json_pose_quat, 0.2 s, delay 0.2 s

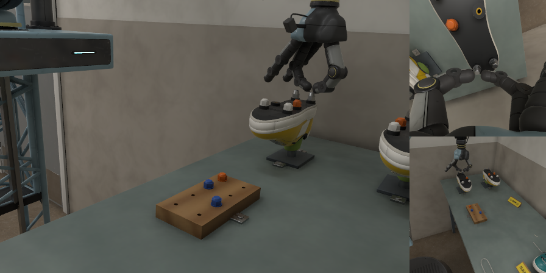R 594 437 964, 0 0 -100, -87 49 0, 10, tips 0 -18 158, 30 125 157, 0 16 160, -30 125 157. Camera 819 -349 1083, -52 80 -30, 83 55 6
{"arm": {"position": [0.594, 0.437, 0.964], "rotation": [0.000, -0.504, 0.864, 0.001], "gripper": 0.010, "thumb": [0.000, -0.018, 0.158], "index": [0.030, 0.125, 0.157], "middle": [0.000, 0.016, 0.160], "ring": [-0.030, 0.125, 0.157]}}

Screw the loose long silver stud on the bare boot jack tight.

{"arm": {"position": [0.594, 0.436, 0.961], "rotation": [0.001, -0.792, 0.611, 0.000], "gripper": 0.011, "ring": [-0.030, 0.124, 0.157]}}
